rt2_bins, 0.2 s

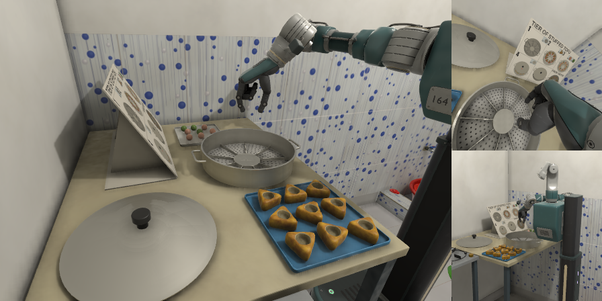R 460 -290 989, -1 1 -100, 91 -42 -1, 21, tips 15 22 125, 15 72 125, 6 44 75, -10 40 66, -21 39 59. Base. Camera 787 320 1194, -34 -83 -45, -93 37 3

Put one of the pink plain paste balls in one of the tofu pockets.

0 132 94 114 129 129 119 200 128 128 128 128 128 128 128 128 128 128 128 128 128 128 128 128 128 128
